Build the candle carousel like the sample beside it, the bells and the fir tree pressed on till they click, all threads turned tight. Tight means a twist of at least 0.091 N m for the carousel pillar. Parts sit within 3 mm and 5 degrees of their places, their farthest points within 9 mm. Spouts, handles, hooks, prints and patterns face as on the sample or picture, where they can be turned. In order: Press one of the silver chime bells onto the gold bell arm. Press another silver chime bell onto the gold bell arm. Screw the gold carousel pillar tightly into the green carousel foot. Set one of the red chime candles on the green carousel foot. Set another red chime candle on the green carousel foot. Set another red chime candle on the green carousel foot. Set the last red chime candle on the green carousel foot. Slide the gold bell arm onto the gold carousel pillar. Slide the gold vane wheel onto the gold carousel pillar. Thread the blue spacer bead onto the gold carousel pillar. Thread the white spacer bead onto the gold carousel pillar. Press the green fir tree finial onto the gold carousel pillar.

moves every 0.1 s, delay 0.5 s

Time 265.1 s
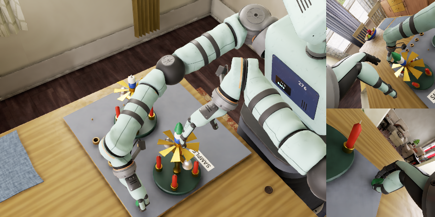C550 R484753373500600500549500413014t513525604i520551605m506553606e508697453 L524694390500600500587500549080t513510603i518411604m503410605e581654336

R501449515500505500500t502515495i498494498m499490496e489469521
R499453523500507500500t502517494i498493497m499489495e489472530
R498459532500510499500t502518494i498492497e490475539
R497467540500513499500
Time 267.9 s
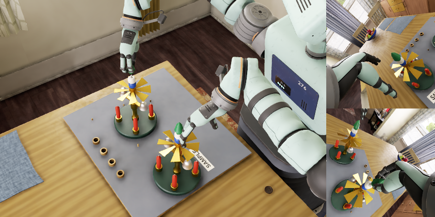C550 R478694452500600500465500406013t512526605i520550605m505553606e521658538 L524694391500600499587500549080t513510603i518411604m503410605e581654336

R503499499498500504500
R503501499496500508500
R503504500
R502506500
R501506499
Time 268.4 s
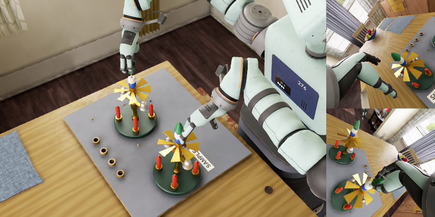C550 R478694452500600500465500406013t512526605i520550605m505553606e520658538 L524694391500600499587500549080t513510603i518411604m503410605e581654336

R501507499
R502508500500500501500
R503508501
R502508501t502515495i499495498m500490496
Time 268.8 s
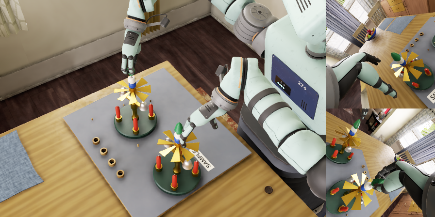C550 R478695452493600497465494407013t512526605i520550605m505553606e522659540 L524694391500600499587500549080t513510603i518411604m503410605e581654336

hold
R499506500t503508498i500498499m500493498
Rt503506499m500494498
Rt502507498m500495498
